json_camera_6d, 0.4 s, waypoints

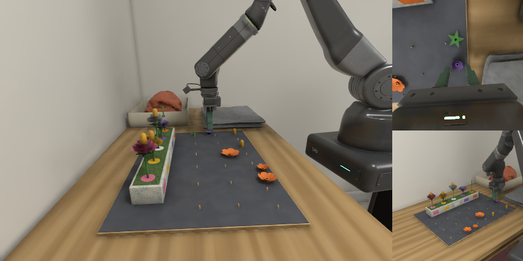R 54 -24 859, 3 94 33, -2 -33 95, 39. Camera 309, -3 -95 -33
{"arm": {"position": [0.054, -0.024, 0.859], "rotation": [-0.999, 0.036, -0.007, -0.018, -0.326, 0.945], "gripper": 0.039}}

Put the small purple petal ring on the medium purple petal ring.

{"arm": {"position": [0.054, -0.005, 0.865], "rotation": [-0.999, 0.032, 0.016, 0.005, -0.325, 0.946], "gripper": 0.039}}
